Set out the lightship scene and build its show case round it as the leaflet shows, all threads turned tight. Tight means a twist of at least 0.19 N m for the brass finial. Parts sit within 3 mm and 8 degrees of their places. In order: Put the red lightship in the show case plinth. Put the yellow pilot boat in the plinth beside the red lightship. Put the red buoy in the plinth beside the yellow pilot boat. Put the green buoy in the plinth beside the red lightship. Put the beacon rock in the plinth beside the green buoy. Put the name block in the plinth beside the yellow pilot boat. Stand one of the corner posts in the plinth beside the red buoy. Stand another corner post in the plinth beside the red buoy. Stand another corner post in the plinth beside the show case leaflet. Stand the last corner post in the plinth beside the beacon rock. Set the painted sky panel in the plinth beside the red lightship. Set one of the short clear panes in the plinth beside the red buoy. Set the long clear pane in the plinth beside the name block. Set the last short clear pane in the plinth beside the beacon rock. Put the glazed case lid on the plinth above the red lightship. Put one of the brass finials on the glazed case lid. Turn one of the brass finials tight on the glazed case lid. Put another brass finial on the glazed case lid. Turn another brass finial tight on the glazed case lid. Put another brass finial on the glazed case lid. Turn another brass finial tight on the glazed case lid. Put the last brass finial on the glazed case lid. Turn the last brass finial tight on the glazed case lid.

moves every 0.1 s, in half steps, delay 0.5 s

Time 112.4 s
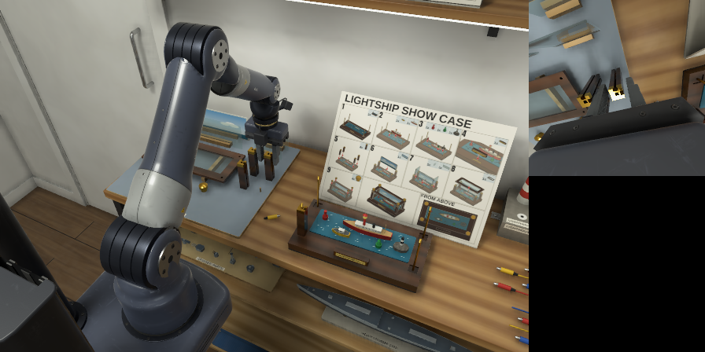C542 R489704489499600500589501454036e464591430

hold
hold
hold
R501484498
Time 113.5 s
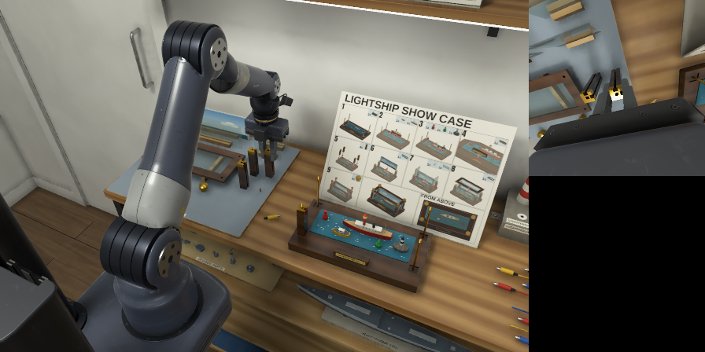C542 R490700489499600500589501454020e463589429

R537460454500554500500
R548462444500566500500
R552464440500574500500
R552464440500576500500
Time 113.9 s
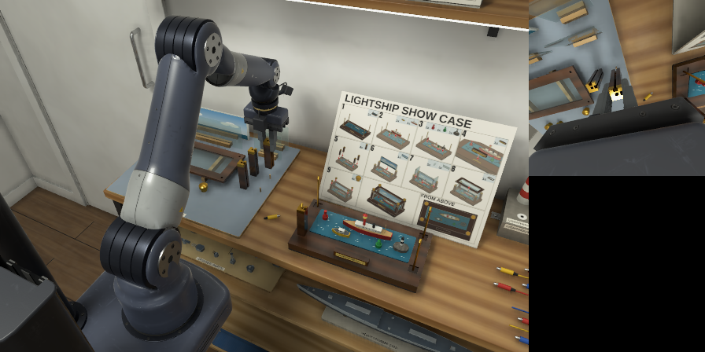C542 R490691489499600500588501452020e462586425

R553462438500578500500
R553464438498578499500
R555464439498578499500
R551464442500574500500
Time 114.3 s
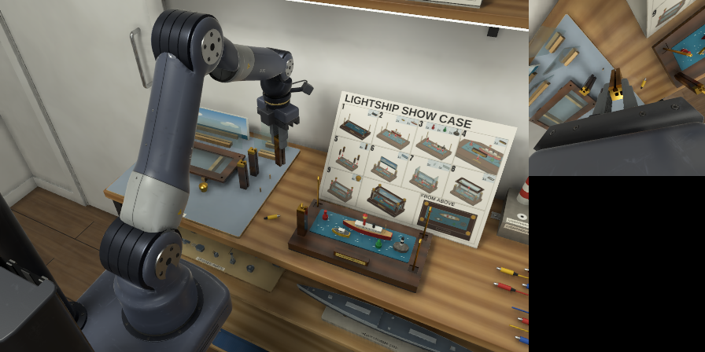C542 R499682479499600500559501419020e463580417

R546468448500566500500
R535478458500552500500
R522498473500534500500
R511516485500516500500
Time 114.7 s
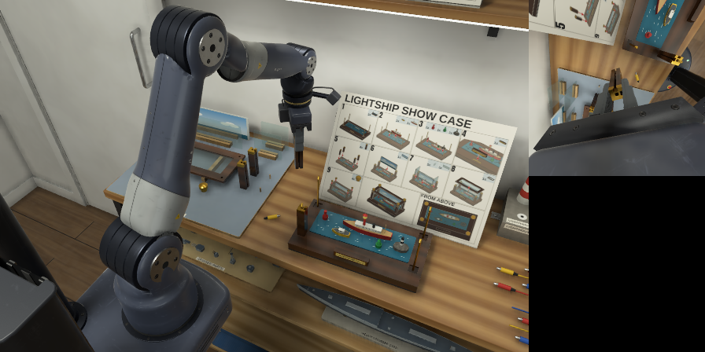C542 R511675466499600500504500400020e466576408

R503514495498506499500
R501504498
hold
hold
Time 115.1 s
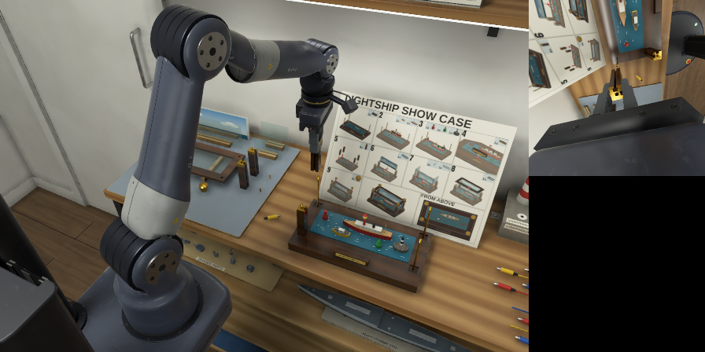C542 R520669456499600501459500409020e468573402

hold
hold
hold
R499506497
R499514497
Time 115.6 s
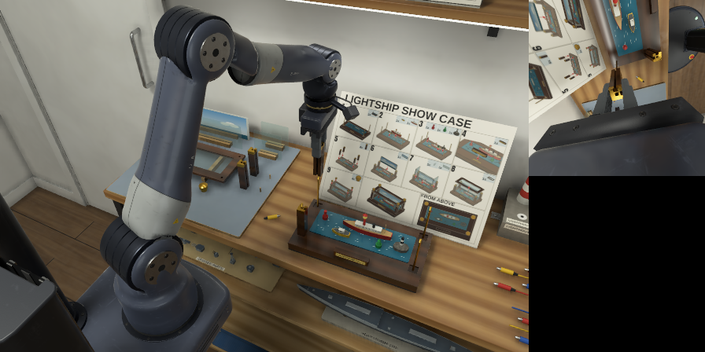C542 R521671455499600500455500411020e469574402

R501518498
R501518498
R499522497
R499528497
R498542499
R500552500
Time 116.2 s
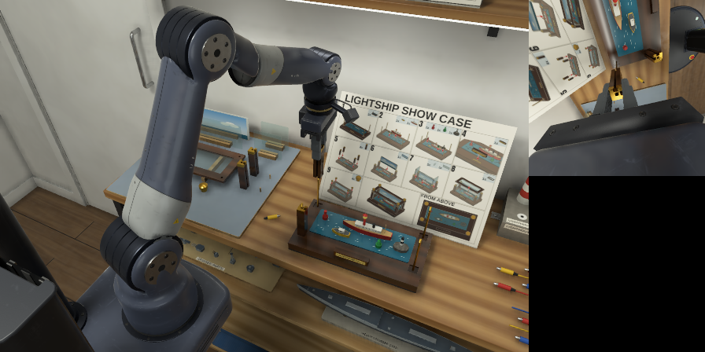C542 R521674455499600500455499411020e469574402

R498558499
R498556499
R498552499
R498546499
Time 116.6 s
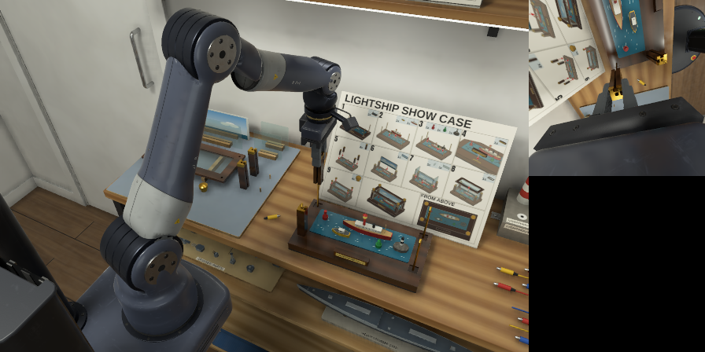C542 R521680455499600500455500411020e471576404

R499538497
R498526499
R498518499
R498514499
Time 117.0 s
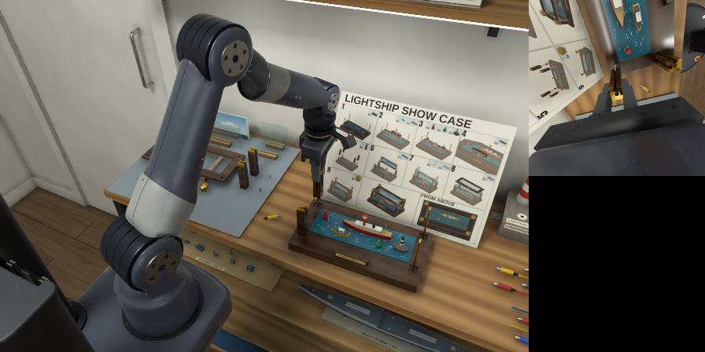C542 R521692455499600500455499411020e475580408

hold
hold
R498504499502500501510
hold
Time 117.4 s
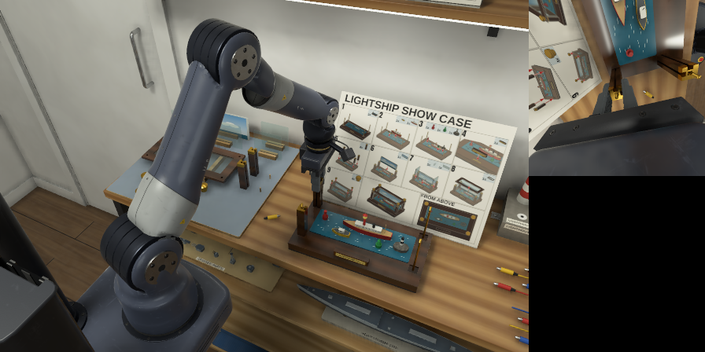C542 R521700455499600500455500411020e478583411

R498504499500500500500
hold
R501494498
R501482498
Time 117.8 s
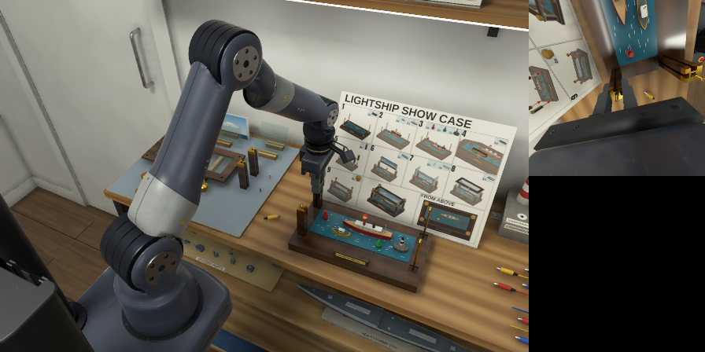C542 R521701455499600500455500411020e479584412

R499468497
R496448500
R491432504
R469440515
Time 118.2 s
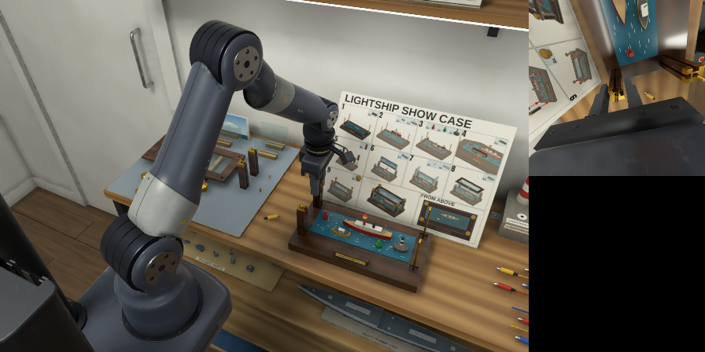C542 R521702455499600500455500411030e479584412

R446460527500500500503
R425488538
R414508546
R408518549
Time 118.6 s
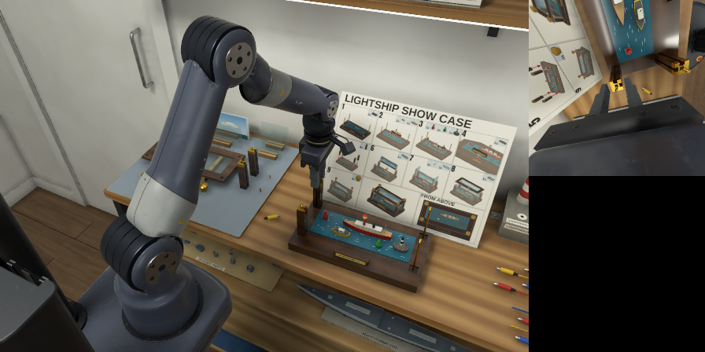C542 R521693455499600500455500411030e476581409

R402518550
R402518550
R405518550502500501503
R413516545
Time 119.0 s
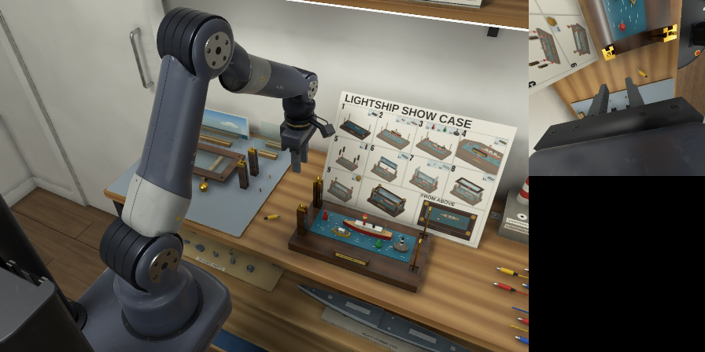C542 R508687462500600500455500411033e468577408

R425514538
R448508528
R468506516
R485502506
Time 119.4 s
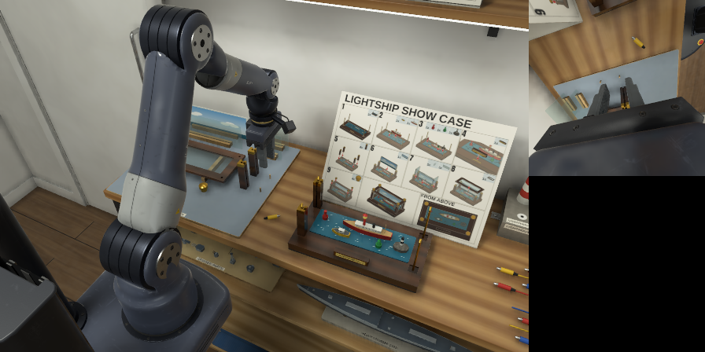C542 R487691473500600500455500411033e460577415

R496500500
hold
hold
hold
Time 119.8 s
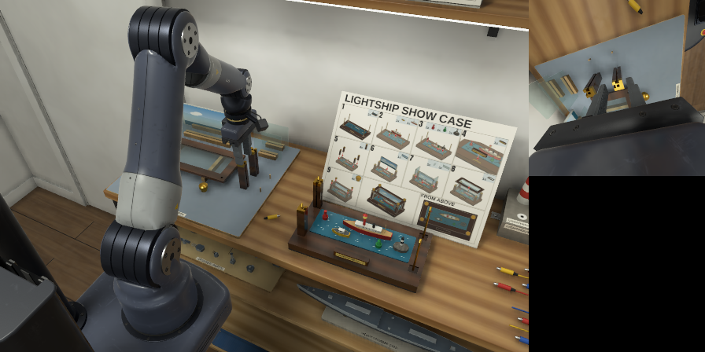C542 R473694480500600500455500411036e453579420

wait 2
R501510498
R501524498
R501532498
R502534497
R501530498
R499522497
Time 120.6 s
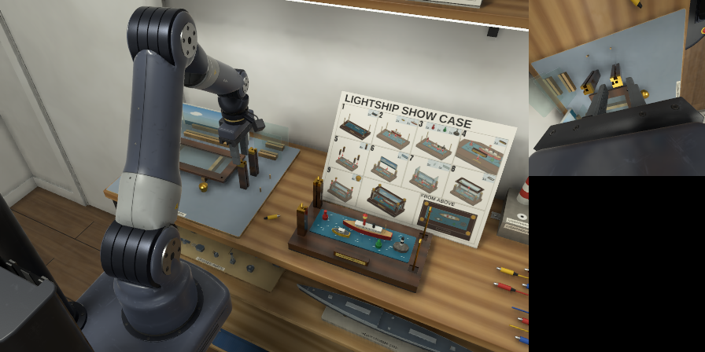C542 R471694481499600500455500411036e453579421

R499512497
hold
hold
R501498498500500500464
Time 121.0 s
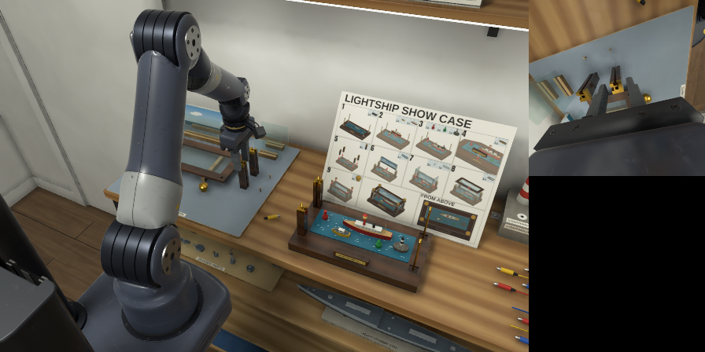C542 R471701481499600500455500411036e454582424

hold
hold
hold
hold
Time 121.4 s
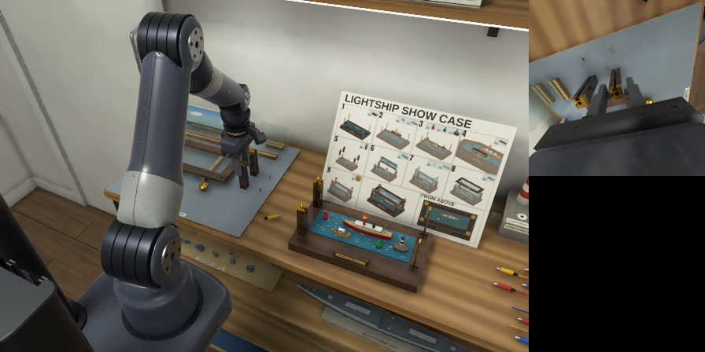C542 R471704481499600500455500411036e454583426

hold
hold
hold
R499484497
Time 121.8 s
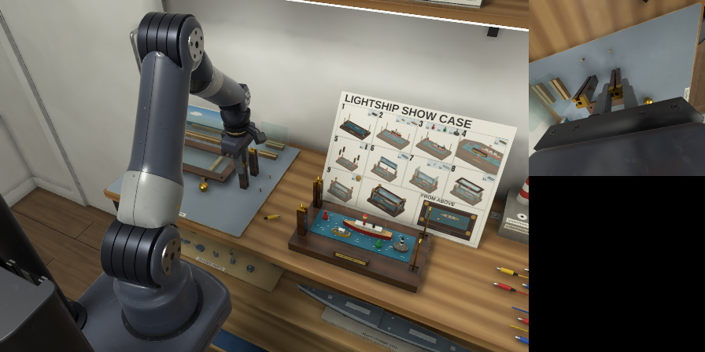C542 R471704481499600500455500411020e454584426

R499468497
R501464498
R501466498
R501450498
R501430498
R505408496500496500500
R512398491498490499500
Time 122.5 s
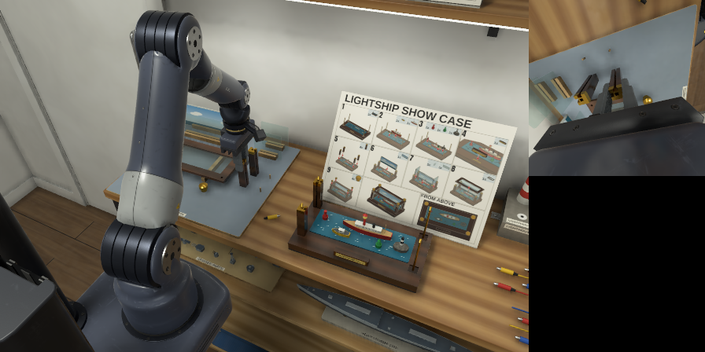C542 R471701481499600500455500411020e454582424

R541408477498470499500
R570430462500446500500
R588462451499430502500
R598488445498420499500
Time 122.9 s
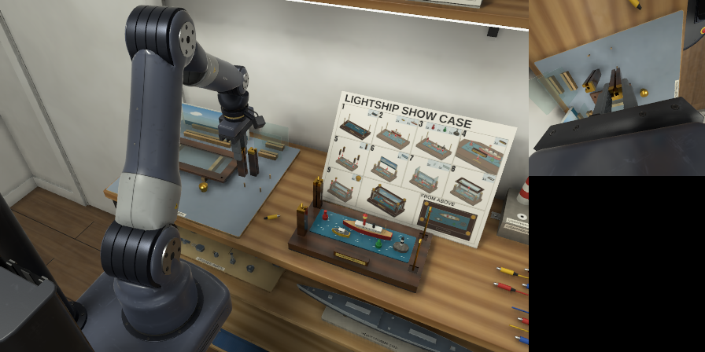C542 R471690481499600500455500411020e452577418

R602502445498416499500
R603502444500416500500
R602502445500418500500
R603502444499416497500
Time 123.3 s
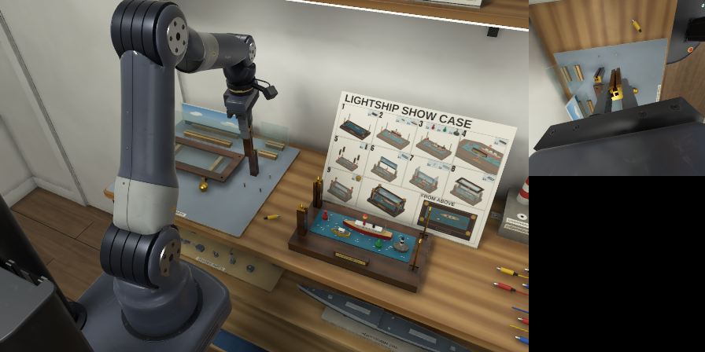C542 R477672478500600500471500404020e452572408

R601504444499416497500
R601502444500416500500
R600502446500418500500
R601502444498416499500
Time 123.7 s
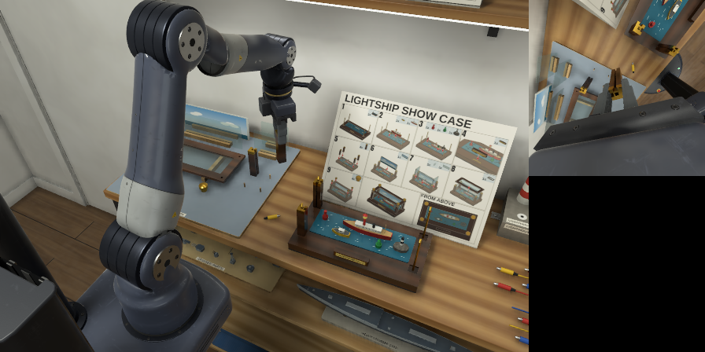C542 R501669466499600500537501407020e460572404

R600502446498418499500
R602502445501416498500
R600502446501418498500
R601502444501416498500
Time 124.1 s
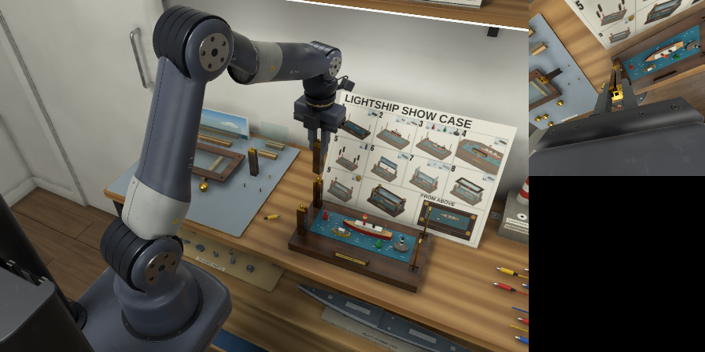C542 R524670454499600500585501447020e470574401

R600504446500416500500
R597502447498418499500
R590502450499424497500
R577502458501436498500
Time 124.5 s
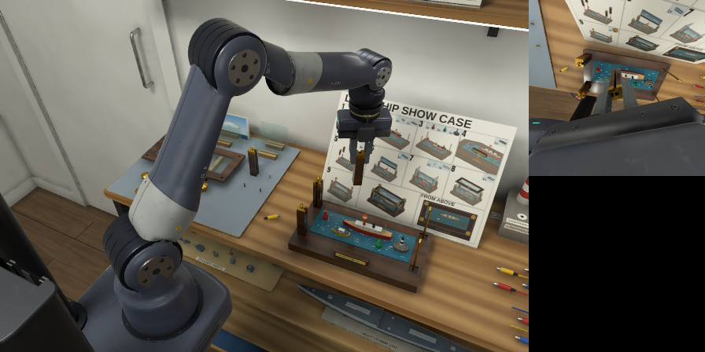C542 R547671443499600500600501507020e482580399

R554500469501452498500
R534500480500470500500
R515498490500486500500
hold
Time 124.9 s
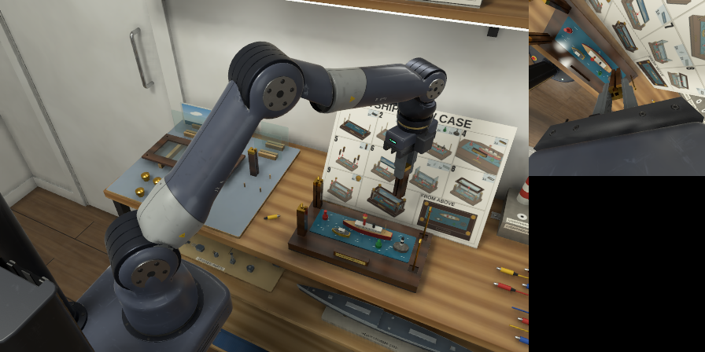C542 R569671431498600500576501565020e496590397

hold
hold
hold
hold
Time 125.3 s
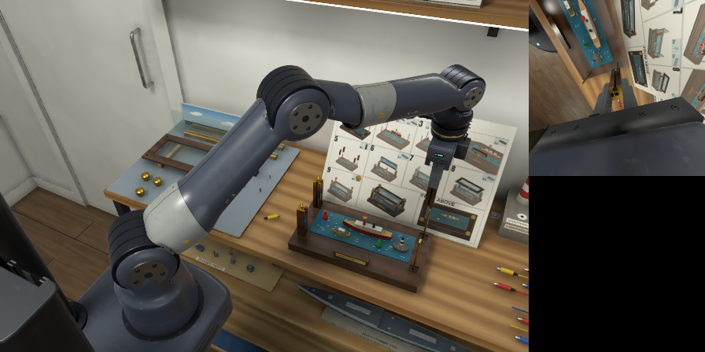C542 R583672424499600500547500588020e505599395

R497498501
hold
R496498500
hold
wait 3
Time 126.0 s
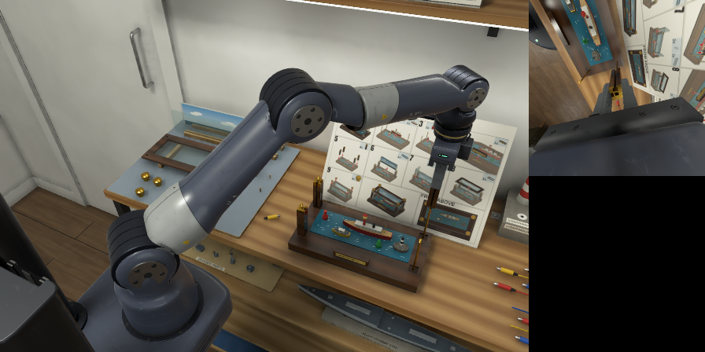C542 R583672424499600500545500589020e506599395

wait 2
R500506500
R503512499
R501514498
R498516499
R498522499
R498530499
